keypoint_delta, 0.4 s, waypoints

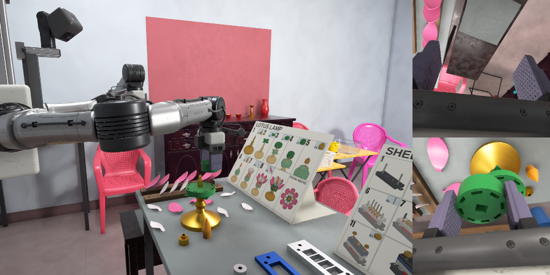R 13 224 796, 1 100 0, 41 0 -91, 55. L -295 101 1093, 0 100 0, -57 0 82, 94. Base. Camera 1178, 0 17 98, 100 0 0

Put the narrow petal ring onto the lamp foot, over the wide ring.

R470493459483499478513499521 L500501500500499500500499500 B500500500
